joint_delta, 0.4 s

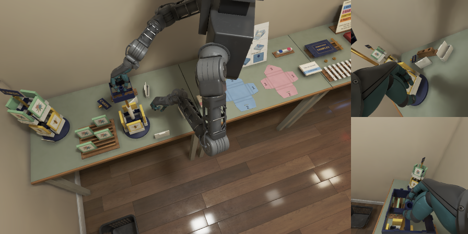R joints 66 -1 -78 91 32 -72 81, 471 243 437, -5 36 -93, 97 24 4, 16, tips 16 30 124, 24 59 125, 6 63 126, -10 43 56. L joints -22 39 -42 125 -33 -62 57, 314 176 170, 17 18 -97, -98 12 -15, 24, tips 15 -27 124, 24 -66 126, 6 -66 125, -10 -40 66. Torso joints 631. Base. Camera 56 804 1311, 11 -46 -88, -98 -21 -1

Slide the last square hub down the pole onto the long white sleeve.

R492501495497493508501485t500519494i498492497m500489495r500500500 L500500500500500500500501t500500500i500499500m500500500r500500500
